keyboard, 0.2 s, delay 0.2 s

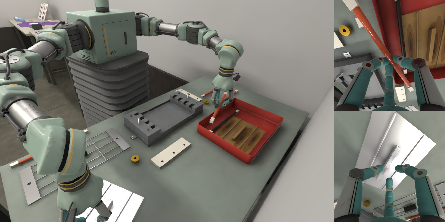R -177 475 207, 0 100 0, -93 0 38, 33, tips 0 -25 147, 21 12 146, -21 12 147. L 253 433 675, 0 100 0, 88 0 -48, 5, tips 0 18 146, 5 -4 145, -6 -4 145. Base. Camera 525, 2 58 82, 100 -3 0

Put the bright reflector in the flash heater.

R> f12 s1 L> x3
